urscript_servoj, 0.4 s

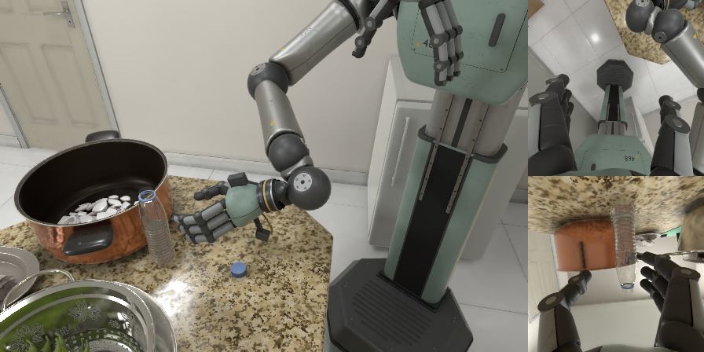R joints 57 21 -74 84 -23 -112 35, 682 -219 129, 55 -76 -34, 81 58 1, 74, tips 0 -47 145, 23 45 147, 0 45 147, -23 45 147. L joints 148 13 -107 105 -71 53 -88, 411 12 411, 0 0 -100, 0 -100 0, 126, tips 0 76 145, 23 -74 147, 0 -74 147, -23 -74 147. Torso joints 820. Camera 960 270 610, -56 -58 -59, -71 70 -2
servoj([0.9900, 0.3709, -1.2892, 1.4574, -0.4089, -1.9626, 0.6083]) # right
rq_move(106) # right
set_thumb([0.000, -0.047, 0.145]) # right
set_index([0.023, 0.045, 0.147]) # right
set_middle([0.000, 0.045, 0.147]) # right
set_ring([-0.023, 0.045, 0.147]) # right
servoj([2.5752, 0.2232, -1.8724, 1.8294, -1.2475, 0.9268, -1.5325]) # left
rq_move(0) # left
set_thumb([0.000, 0.076, 0.145]) # left
set_index([0.023, -0.074, 0.147]) # left
set_middle([0.000, -0.074, 0.147]) # left
set_ring([-0.023, -0.074, 0.147]) # left
set_torso([0.820])

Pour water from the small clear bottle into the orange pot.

servoj([1.0137, 0.2765, -1.3283, 1.2894, -0.3863, -1.9226, 0.6364]) # right
servoj([2.5752, 0.2242, -1.8711, 1.8306, -1.2472, 0.9269, -1.5311]) # left
